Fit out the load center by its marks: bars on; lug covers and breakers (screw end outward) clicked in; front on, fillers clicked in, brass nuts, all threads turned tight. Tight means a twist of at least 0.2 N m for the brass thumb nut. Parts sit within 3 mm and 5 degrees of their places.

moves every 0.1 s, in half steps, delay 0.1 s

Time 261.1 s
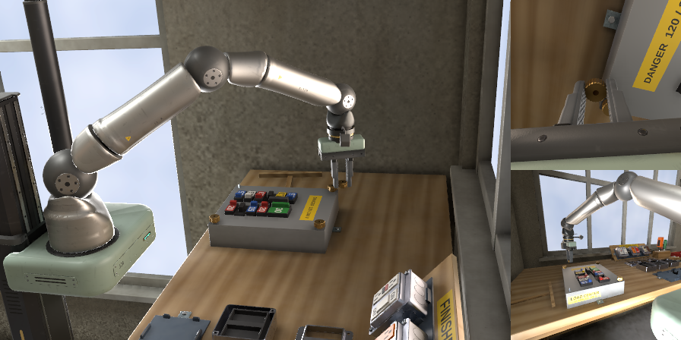C521 R544651611501600500402501482023e471562573

R382490548500400502500
R380494549500400502500
R383498546500400500500
R384504548500400500500
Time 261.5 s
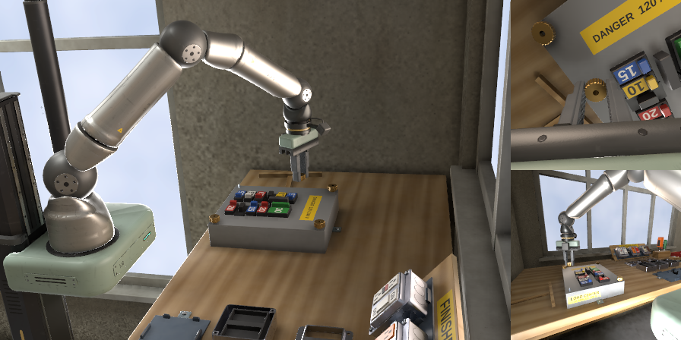C521 R518649621500600500442500418023e460547569

R384508548500402502500
R387510545500404502500e475478506
R391512544500408500500e480484511
R406514539500422500500e490492508
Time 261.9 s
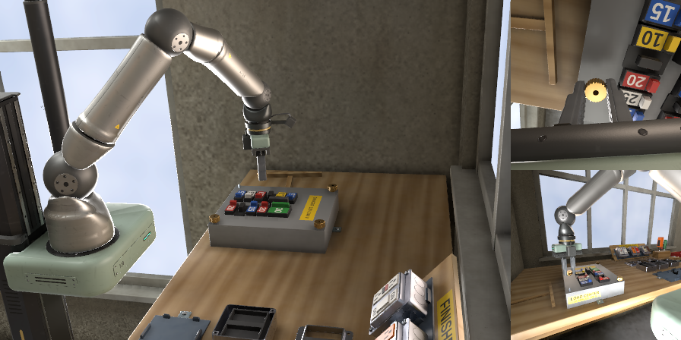C521 R492651632500600500514500401023e453541569

R432516527500442500500
R458514515500464502500
R481508508500484502500
hold
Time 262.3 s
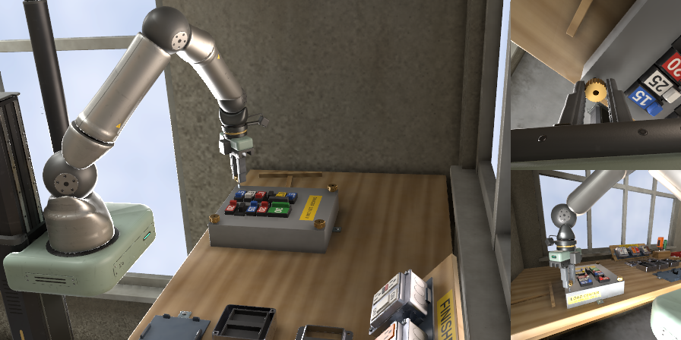C521 R479654637500600500551500414023e451540571

hold
hold
R500508500500502500500
R500518500
R500520500
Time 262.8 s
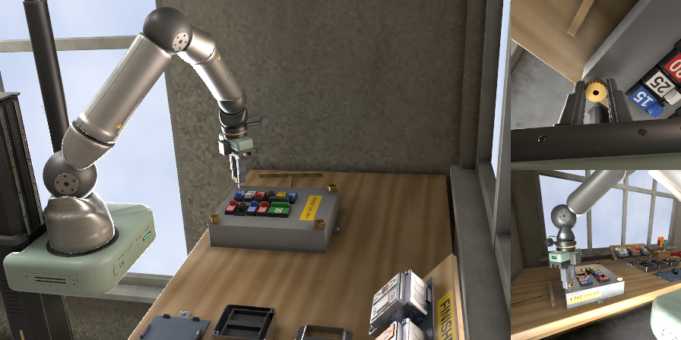C521 R479655637500600500551500414023e452540571

R500516498
R500510500
hold
hold
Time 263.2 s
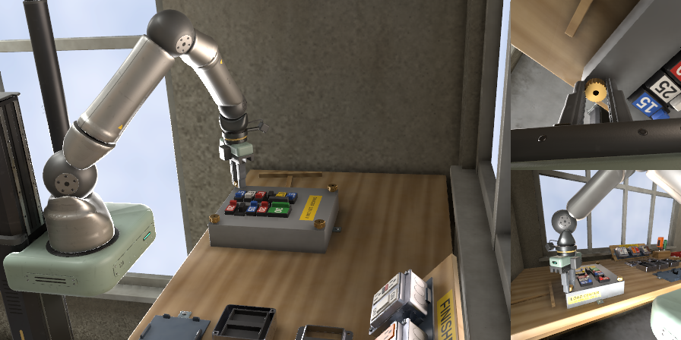C521 R479658637500600500551500414023e453542572

R500502500500528498500
R500502500500558500500
R500502500500584500500
R500502500500604500500
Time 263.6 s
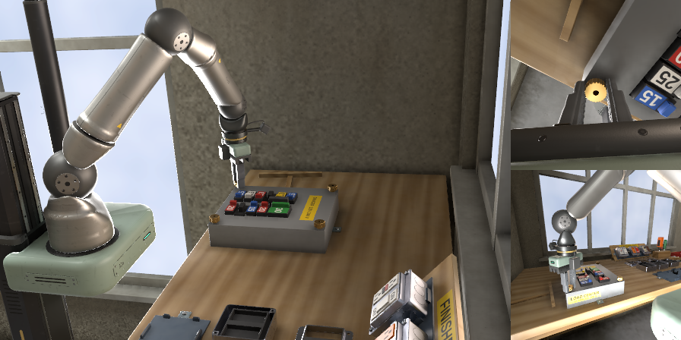C521 R479658637500600500531500405023e452540574

R500502500500614500500
R500502502500616500500
R500502502500616500500
R500502502500616500500
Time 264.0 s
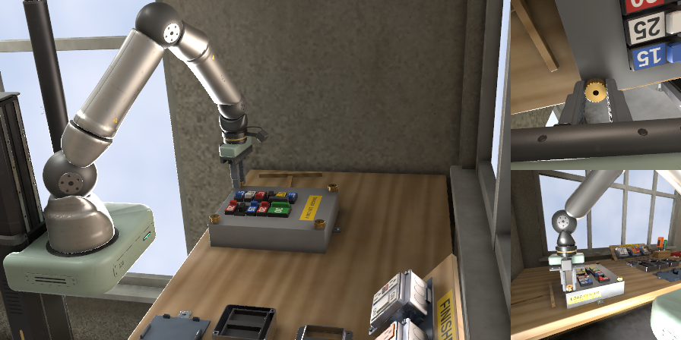C521 R479658637500600500450500413023e446537580

R500502502500616500500
R500502502500616500500
R500502502500616500500
R500502502500614500500
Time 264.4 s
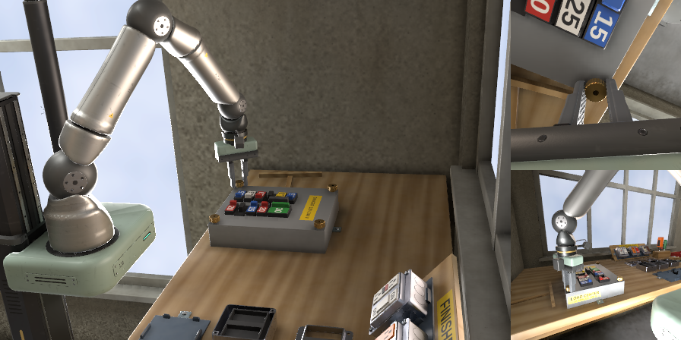C521 R479658637500600500401500485023e440536586

R500502502500616500500
R500502502500616500500e474498530
R500502502502616500500
R500502502502616500500
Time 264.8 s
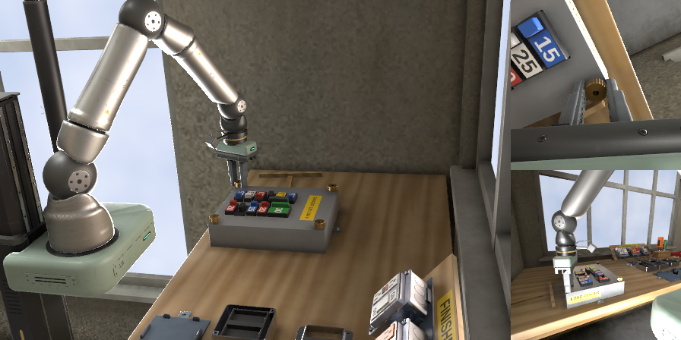C521 R479658637500600500419500558023e434535592

R500502502500616500500
R500504502500614500500
R502504502502614500500
R502504502502616500500
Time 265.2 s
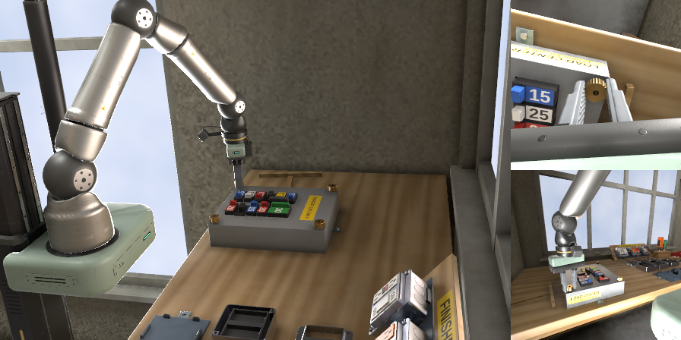C521 R479658637500600500505500600023e429535598

R502504502500616500500
R502504502500616500500e470508533
R502504502502614500500
R502504500500614500500
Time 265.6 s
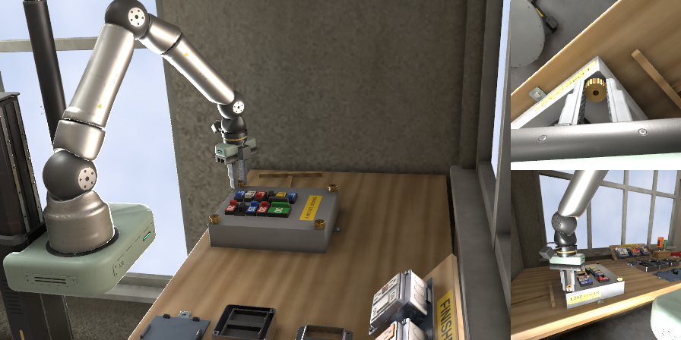C521 R479658637500600500581500559023e423536604

R502504500500616500500
R500504500500612500500
R500504500500592500500
R500504500500568500510
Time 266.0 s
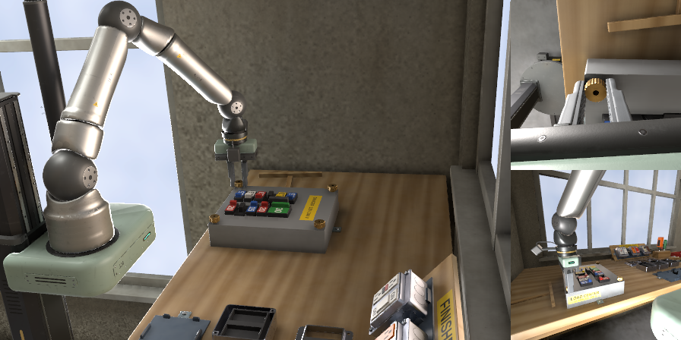C521 R479658637500600500597500476023e418538610

R500504500500538500500
hold
R500500500
R500500500500496500500
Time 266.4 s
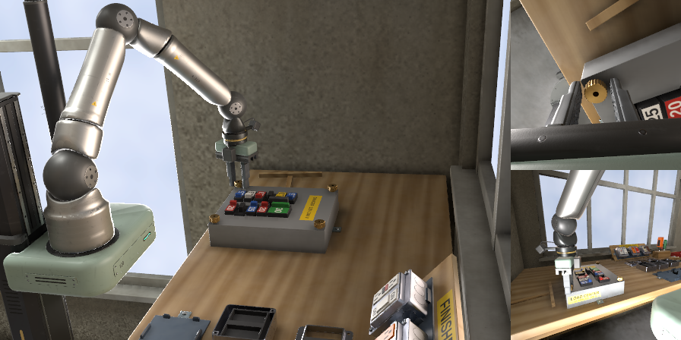C521 R479659637500600500584500446033e416539613

R500500500500476500500
R500500500500450500500
R500500500500422500500
R500500500500400500500
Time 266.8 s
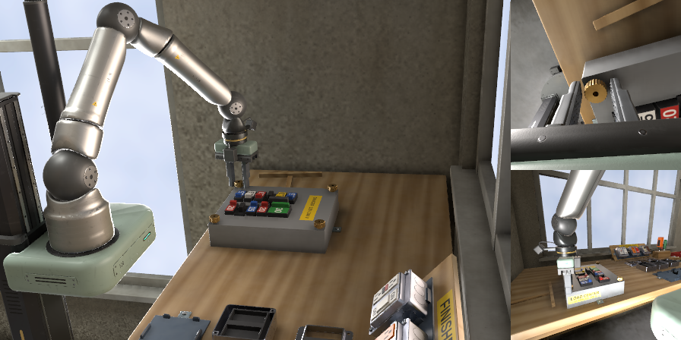C521 R479659637500600500593500463033e417539611

R500498500500390500500
R500500500500390500500
R500500500500390500500
R500500500500388500500
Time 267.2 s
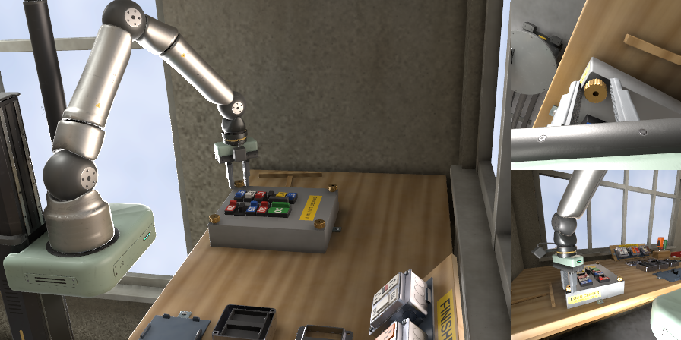C521 R479659637500600500591500541033e423536605

R500500500500388500500e520496477
R500500500500390500500
R500498500500390500500
R502498500500390500500
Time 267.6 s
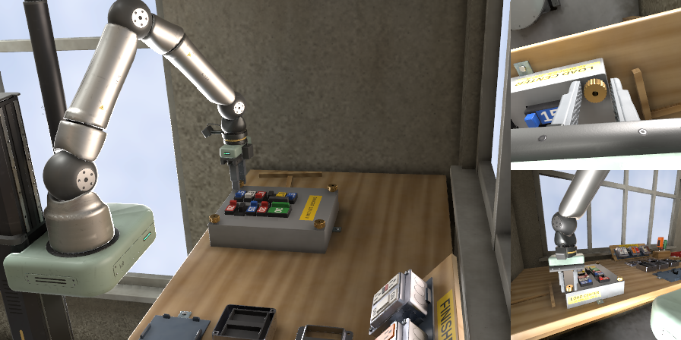C521 R479659637500600500528500596033e427535599

R500500500500390500500
R500500500500390500500
R500500500500388500500
R500500500500390500500
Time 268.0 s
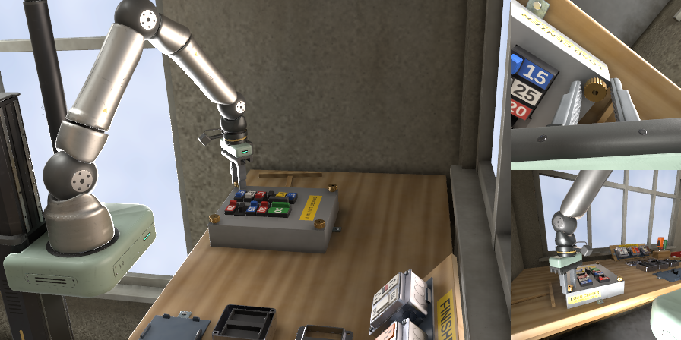C521 R479658637500600500446500584033e433535593

R500500500500390500500
R500500500500388500500
R500500500498388500500
R500500500498390500500
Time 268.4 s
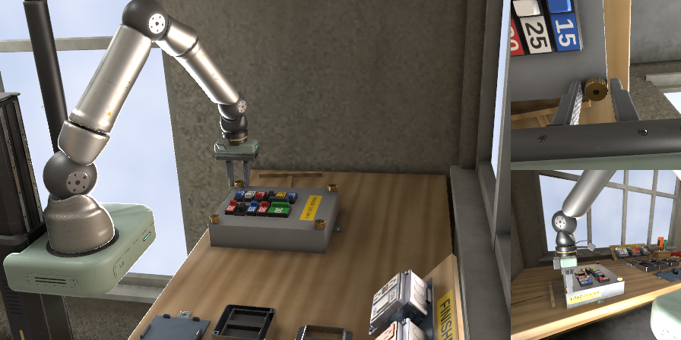C521 R479658637500600500401500514033e438536588

R500500500500390500500e520504479
R500500500500394500500
R500500500500414500500
R500500500500438500467
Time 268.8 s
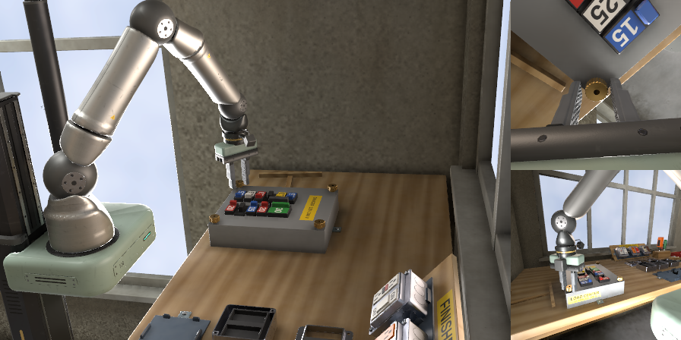C521 R479658637500600499424500435033e443537583

R500500500500466500500
hold
hold
hold
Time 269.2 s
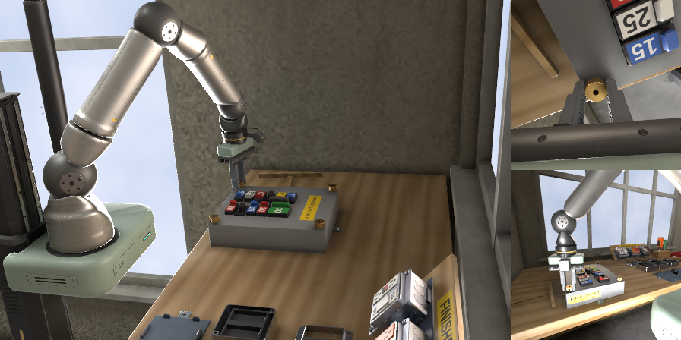C521 R479658637500600499446499416023e445537581

hold
R500500502500524500500
R500500502500552500500
R500500502500582500500
R500502502500604500500
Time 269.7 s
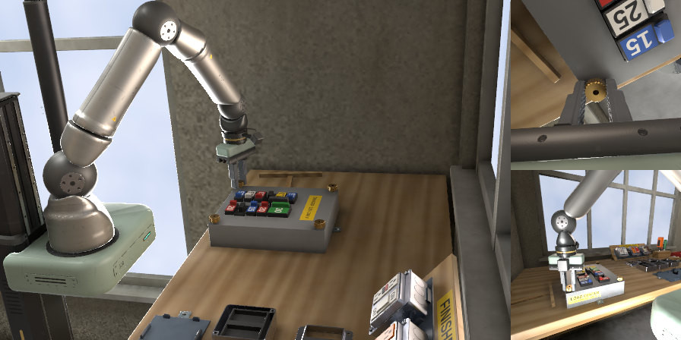C521 R479658637500600499432499427023e444537582

R500502502502612500500
R500502502502612500500
R500502502500612500500
R500502502500614500500
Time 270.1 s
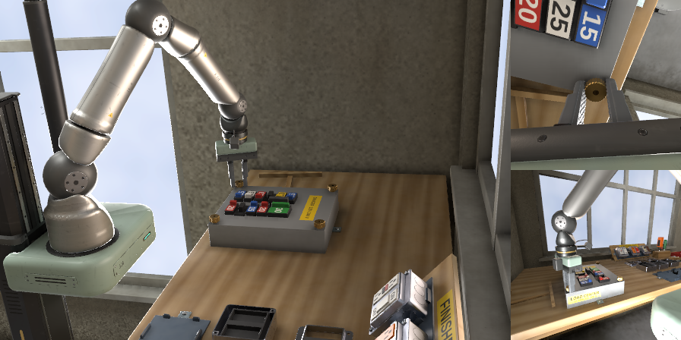C521 R479658637500600500400500499023e439536587

R500502502500614500500
R500502502500612500500
R500502502500612500500
R500502502500614500500e472500531
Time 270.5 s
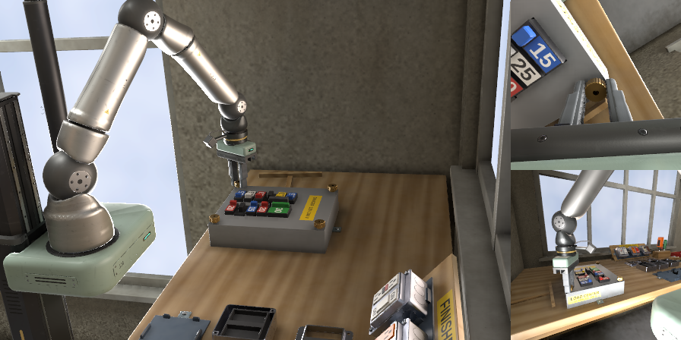C521 R479658637500600500434500575023e434535592

R500502502500614500500
R500502502500614500500
R500502502500612500500
R500502502500612500500
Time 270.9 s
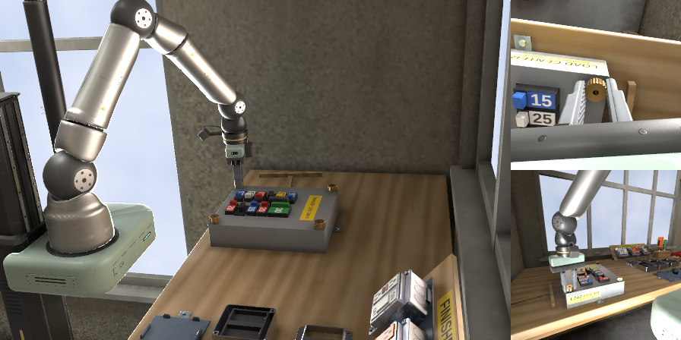C521 R479658637500600500514500599023e429535598

R500502502500612500500
R500502502500612500500
R500502502500614500500
R500502502500614500500
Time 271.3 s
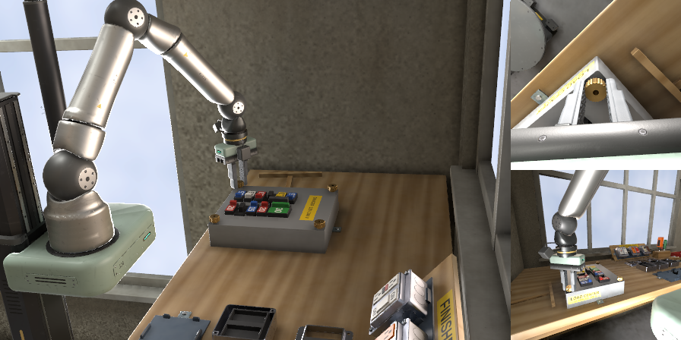C521 R479658637500600500584500555023e423536604

R500502502500612500500
R500502502500608500500e471514537
R500502502500590500500
R500502502500564500510
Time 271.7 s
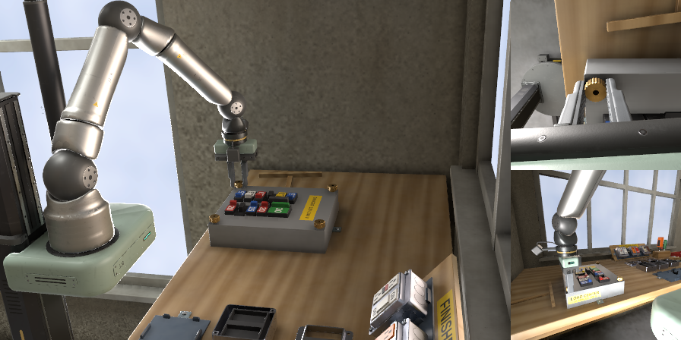C521 R479658637500600500596500474023e418538611

R500502502500534500500
R500502500500512500500
hold
R500500500500496500500
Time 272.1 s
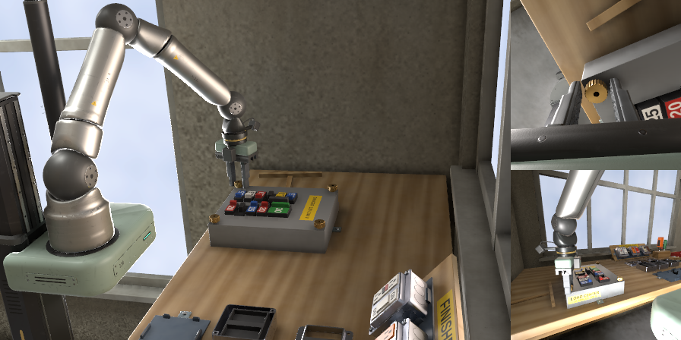C521 R479659637500600500584500446033e416540613

R500500500498476500500
R500498500500452500500
R500498500500422500500
R502500498500400500500
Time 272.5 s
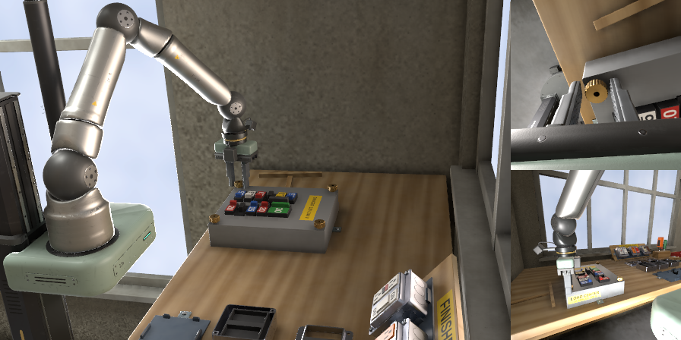C521 R479659637500600500593500463033e417539612

R502500500500392500500
R500500500500390500500
R500500500500390500500
R500500500500388500500
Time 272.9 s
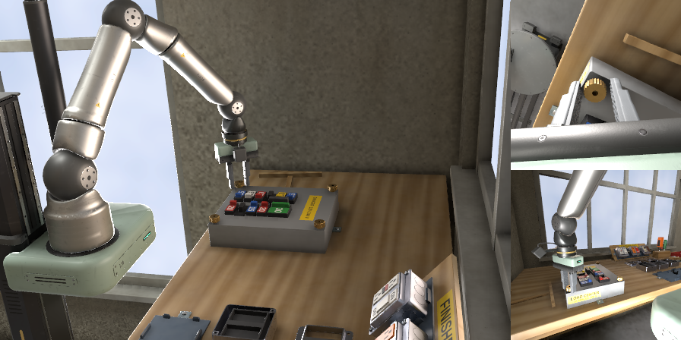C521 R479659637501600500591499541033e422536606

R500500500500388500500
R500500500500390500500
R500500500500390500500
R500500500500388502500
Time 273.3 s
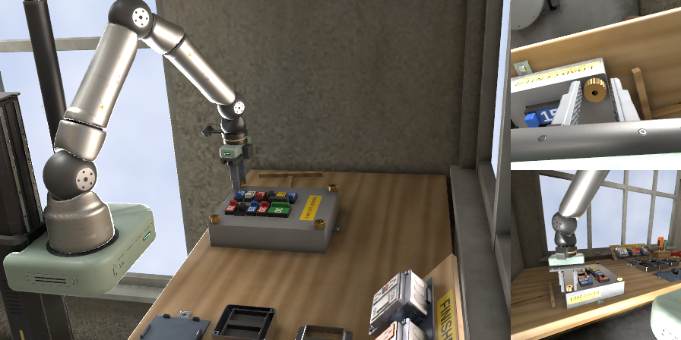C521 R479659637501600500528500596033e428535599

R500500500500390500500
R500500500500390500500
R498500500500390500500e518502482
R500500500500388500500
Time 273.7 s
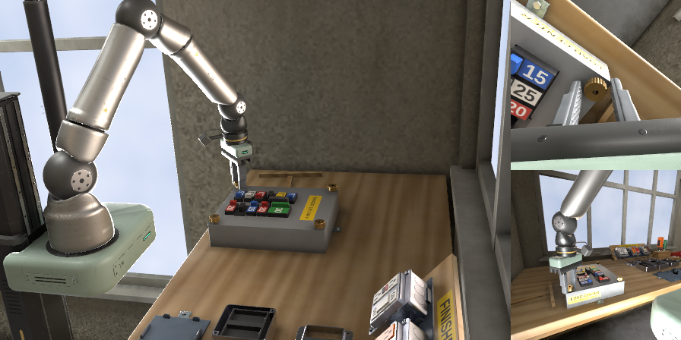C521 R479659637500600501446500584033e433535593

R500500500500388500500
R502500500500390500500
R500500500500390500500
R500500500500390500500
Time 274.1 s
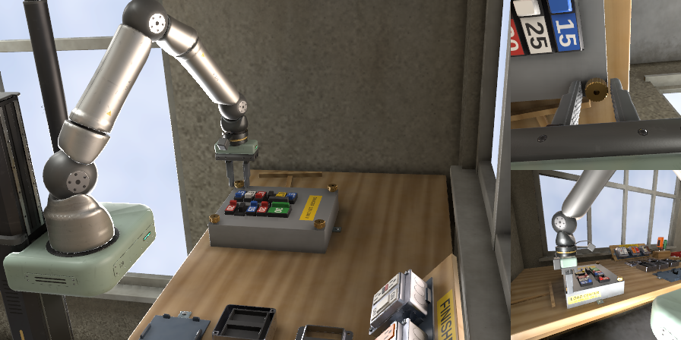C521 R479659637499600500401499514033e438536588

R500500498500390500500
R500500500500392500500
R500500500500412500500
R500500500500438500467
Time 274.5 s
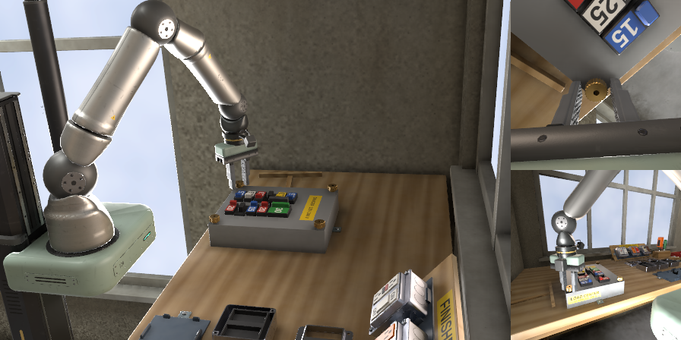C521 R479658637499600500424499435033e444537582

R500502500500468500500
hold
hold
hold
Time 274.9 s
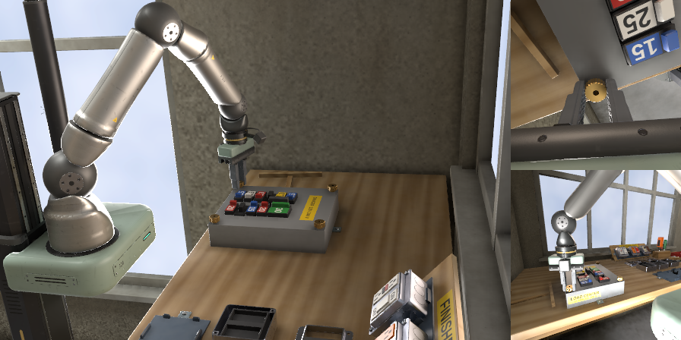C521 R479658637499600499446499416023e446538580

hold
R500502502500524500500
R500502502500552500500
R500502502500580500500
R500502502500602500500
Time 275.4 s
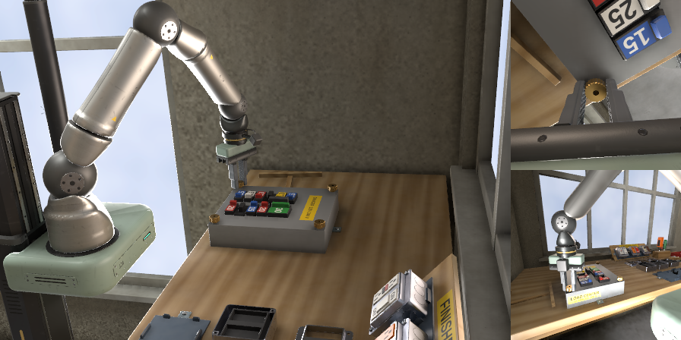C521 R479658637499600500426499432023e445537581

R500502502500614500500
R500502502500616500500
R500502502500614500500
R500502502500614500500
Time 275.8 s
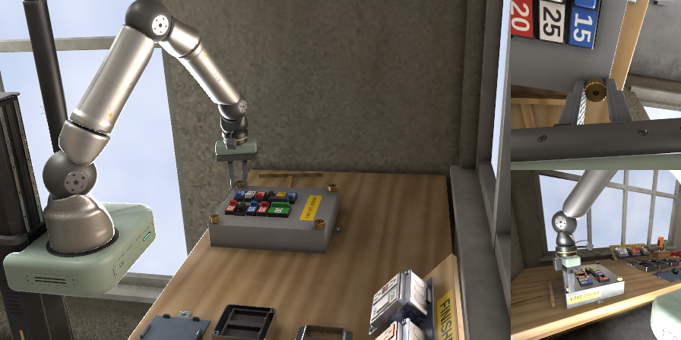C521 R479659637499600500400499510023e440536587

R500502502500614500500e470498533
R500502502500614500500
R500502502500614500500
R500502502500614500500
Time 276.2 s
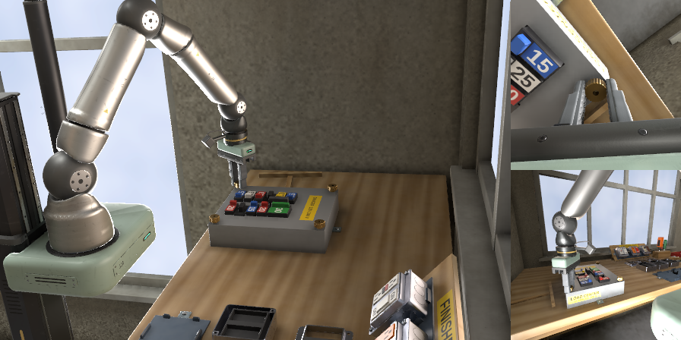C521 R479659637500600501442499581023e434535593

R502502502500614500500
R502502502500614500500
R502502502500616500500
R502502502500614500500
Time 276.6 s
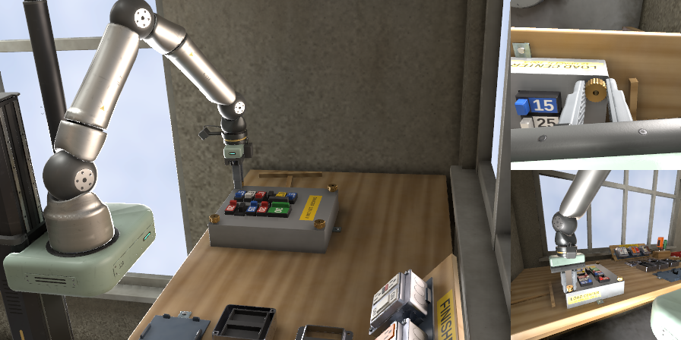C521 R479659637500600500523500597023e429535598

R502502502500614500500
R502502502500614500500
R502502502500614500500
R502502500500616500500
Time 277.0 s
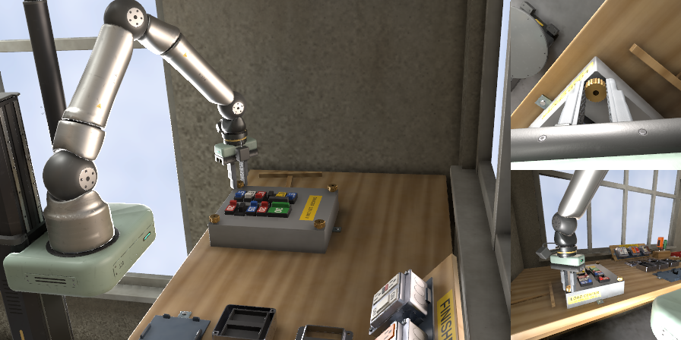C521 R479659637500600500589500546023e424536604

R502502500500614500500
R500502500500610500500e469514537
R500502500500590500500
R500502500498566500510
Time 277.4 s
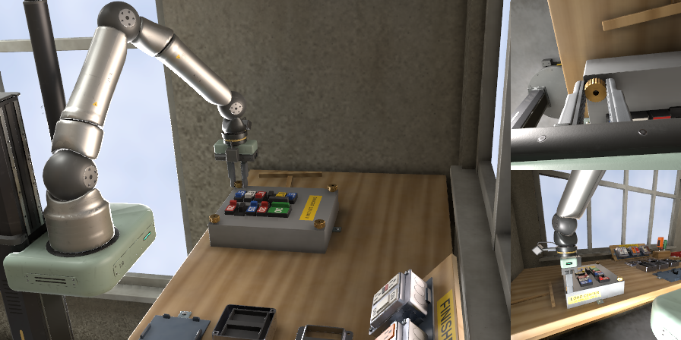C521 R479659637500600500594500466023e418538611

R500502500498536500500
R500502502500514500500
hold
R502500500500496500500
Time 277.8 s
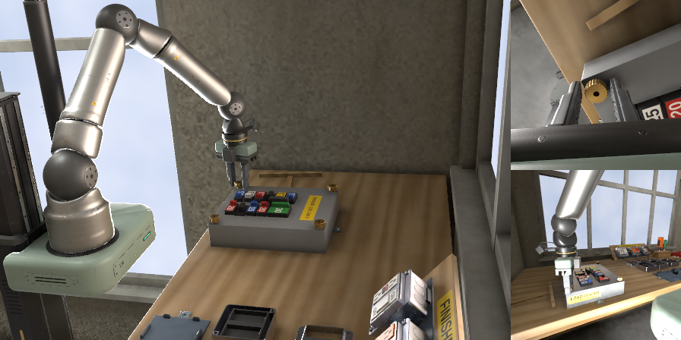C521 R479659637500600500584500446033e416540614

R500500500500476500500
R500500500500452500500
R500498500500422500500
R500500500500400500500
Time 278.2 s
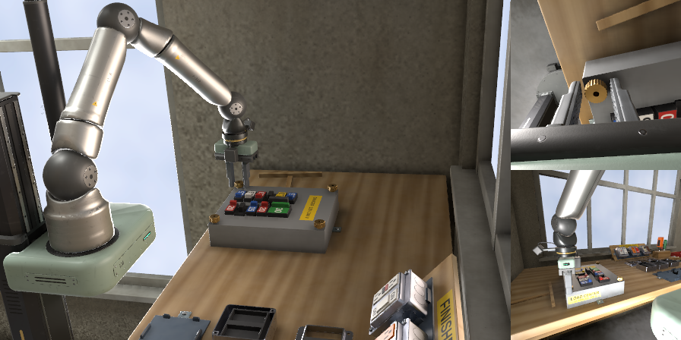C521 R479659637500600500596500470033e417539612

R500500500500392500500
R500500500500390500500
R500500500500388500500
R500500500500388500500
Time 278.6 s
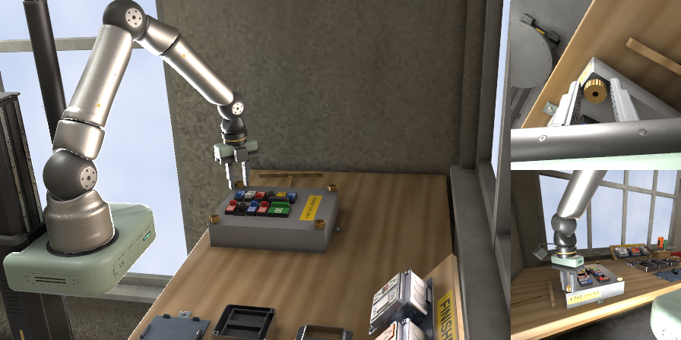C521 R479659637501600500586500551033e422537606

R500500500500390500500
R500500500500390502500
R500500500500390502500
R500500500500390500500
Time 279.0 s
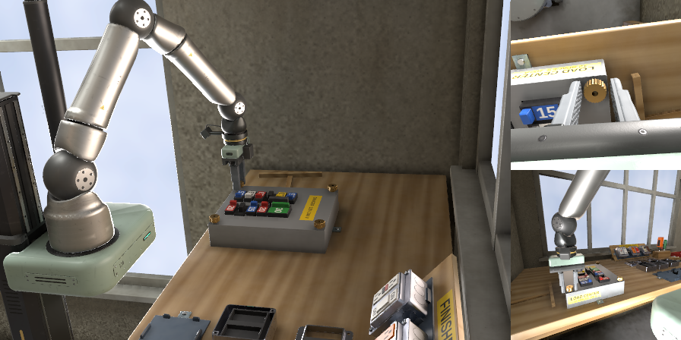C521 R479659637500600500518500598033e428535599

R500498500500388500500
R500500500500390500500
R502500500500390500500
R500500500500390500500e520502479
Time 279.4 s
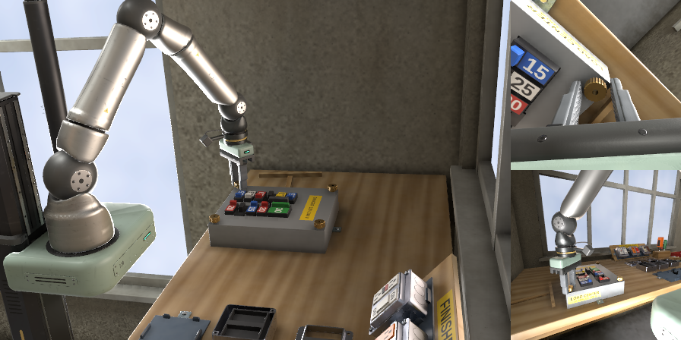C521 R479659637500600500437500578033e433535593

R500500500500388500500
R500500498500388500500
R500500498500390500500
R500500500500390500500
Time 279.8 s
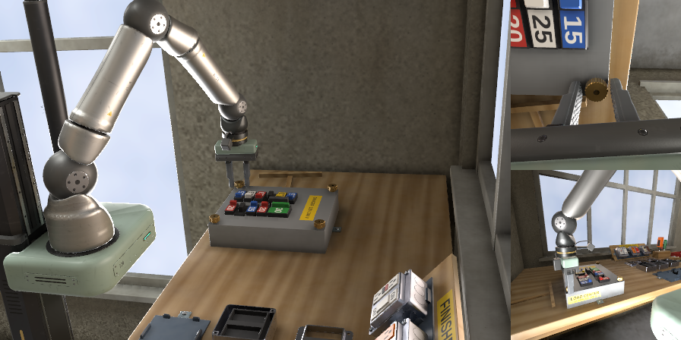C521 R479659637500600500400500503033e438536588

R500500500500390500500
R500502500500394500500
R500500500500412500500
R500500500500438500467
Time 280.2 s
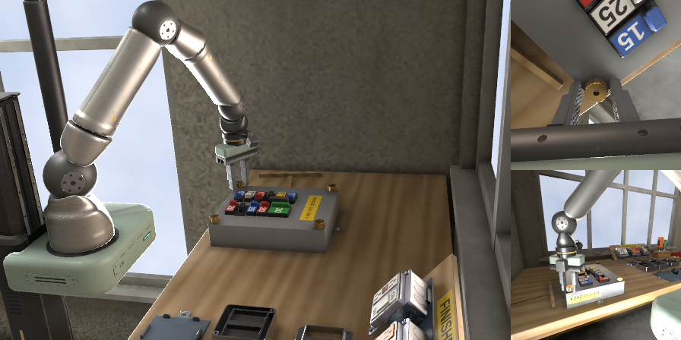C521 R479659637500600500429500429033e444537582

R500500500500468500500
R500500500500490500500
hold
hold
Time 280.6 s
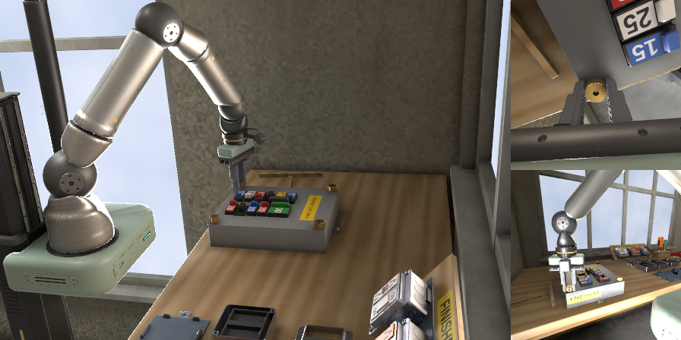C521 R479659637500600500446500416023e446538580

hold
R500500502500524500500
R500500502500552500500
R500500502500578500500
R500500502500600500500
